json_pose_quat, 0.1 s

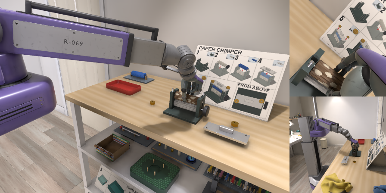R 603 -347 80, 0 0 -100, 99 -12 0, 34, tips 15 21 122, 24 70 123, 6 70 123, -8 32 78, -18 32 70. Base. Camera -155 -558 421, 79 45 -41, 50 -87 1
{"arm": {"position": [0.603, -0.347, 0.080], "rotation": [0.002, -0.749, -0.663, -0.001], "gripper": 0.034, "thumb": [0.015, 0.021, 0.122], "index": [0.024, 0.070, 0.123], "middle": [0.006, 0.070, 0.123], "ring": [-0.008, 0.032, 0.078], "little": [-0.018, 0.032, 0.070]}, "base": [0.000, 0.000, 0.000]}

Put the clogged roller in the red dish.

{"arm": {"gripper": 0.016, "thumb": [0.017, 0.040, 0.117], "index": [0.023, 0.060, 0.122], "middle": [0.006, 0.062, 0.120], "ring": [-0.008, 0.031, 0.074], "little": [-0.017, 0.031, 0.067]}}
